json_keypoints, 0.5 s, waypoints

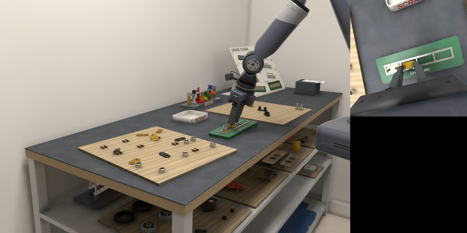R 448 235 47, 27 10 -96, 34 -94 0, 31. Base. Camera -447 1120 381, 79 -55 -25, -57 -82 1
{"arm": {"points": [416.2, 223.6, 162.1, 439.5, 258.9, 47.0, 456.5, 211.2, 47.0]}, "base": [0.0, 0.0, 0.000]}

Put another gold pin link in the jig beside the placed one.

{"arm": {"points": [424.3, 227.2, 155.3, 446.4, 243.3, 38.0, 453.0, 224.4, 38.4]}, "base": [0.1, 0.0, 0.001]}
